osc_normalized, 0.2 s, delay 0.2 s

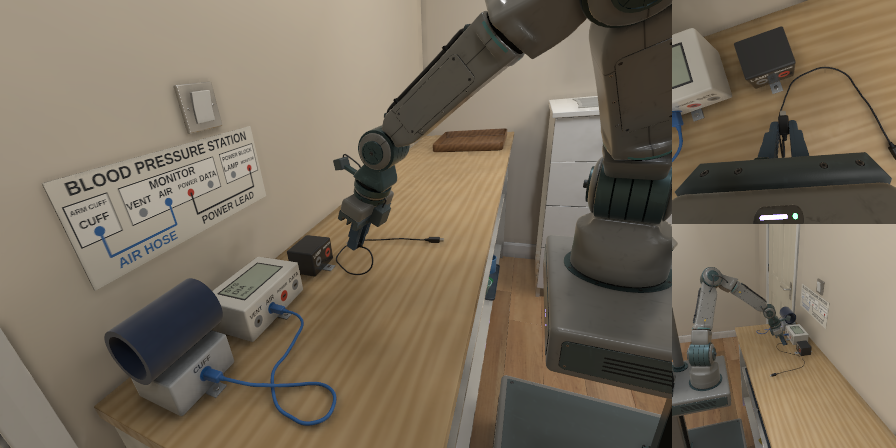R 529 147 886, 40 -11 -91, -24 -97 1, 14. Base. Camera 220 728 1210, 48 -79 -39, -88 -46 -14

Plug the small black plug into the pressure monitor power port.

[0.056, 0.297, -0.097, 0.005, 0.001, 0.115, 1.00, 0.000, 0.000, 0.000]
